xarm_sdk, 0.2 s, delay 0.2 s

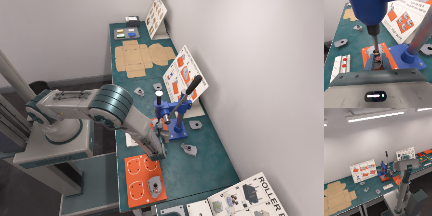R 513 -16 89, 21 86 -47, 97 -24 -1, 21. Camera 398 -526 888, 16 62 -77, 98 -22 2
arm.set_servo_cartesian([513.0, -16.4, 89.0, -179.4, -62.2, 75.4])
arm.set_gripper_position(165)

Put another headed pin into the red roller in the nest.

arm.set_servo_cartesian([509.2, -28.0, 94.9, -179.4, -62.1, 75.4])
